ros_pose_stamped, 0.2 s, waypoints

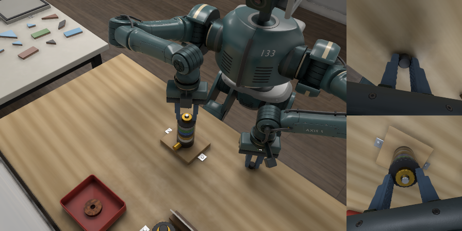R 401 -68 965, -1 2 -100, -44 90 2, 39. L 364 155 836, 0 -1 -100, 39 -92 1, 20. Base. Camera 943 215 1639, -57 -35 -74, -53 85 1
right_pose: {position: {x: 0.4013, y: -0.0678, z: 0.9653}, orientation: {x: 0.228, y: -0.974, z: -0.011, w: 0.004}}
right_gripper: {position: 0.0389}
left_pose: {position: {x: 0.3637, y: 0.1552, z: 0.8365}, orientation: {x: 0.980, y: 0.198, z: 0.001, w: 0.003}}
left_gripper: {position: 0.0198}
base: {forward: 0.0000, left: 0.0000, turn_left: 0.000}

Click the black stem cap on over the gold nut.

right_pose: {position: {x: 0.4012, y: -0.0677, z: 0.9653}, orientation: {x: 0.185, y: -0.983, z: -0.010, w: 0.006}}
right_gripper: {position: 0.0276}
left_pose: {position: {x: 0.3637, y: 0.1553, z: 0.8355}, orientation: {x: 0.980, y: 0.198, z: 0.001, w: 0.003}}
left_gripper: {position: 0.0000}
base: {forward: 0.0001, left: 0.0000, turn_left: 0.000}
